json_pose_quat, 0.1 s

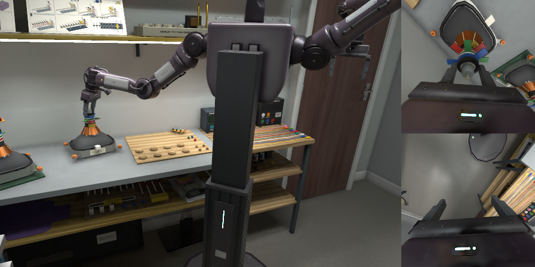R 286 -360 506, 0 0 -100, 19 98 0, 110. L 71 850 231, -4 27 -96, -99 -17 0, 53. Base. Camera -1006 -219 661, 87 34 -36, 38 -93 3
{"right": {"position": [0.286, -0.360, 0.506], "rotation": [0.002, 0.097, 0.995, 0.000], "gripper": 0.110}, "left": {"position": [0.071, 0.850, 0.231], "rotation": [0.090, -0.757, 0.639, 0.103], "gripper": 0.053}, "base": [0.000, 0.000, 0.000]}

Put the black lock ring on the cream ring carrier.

{"left": {"position": [0.072, 0.850, 0.229], "gripper": 0.068}}
